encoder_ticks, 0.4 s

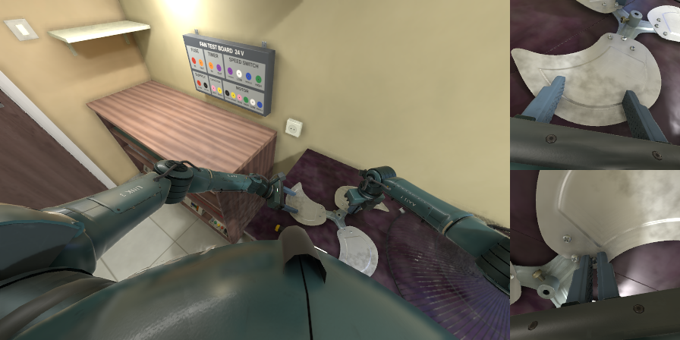R joints 49 37 -68 63 -117 72 9, 512 -301 771, -1 -1 -100, 26 -97 1, 8. L joints 58 9 -110 46 -9 29 -111, 503 -67 768, 12 -82 -55, -99 -14 0, 72. Torso joints 469. Base. Head 11 49. Camera 102 16 1394, 65 13 -75, 20 -98 0
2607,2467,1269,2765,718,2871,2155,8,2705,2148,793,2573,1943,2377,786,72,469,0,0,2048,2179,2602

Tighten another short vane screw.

2609,2462,1270,2756,717,2869,2161,11,2695,2129,774,2539,1935,2378,794,73,468,0,0,2048,2179,2600
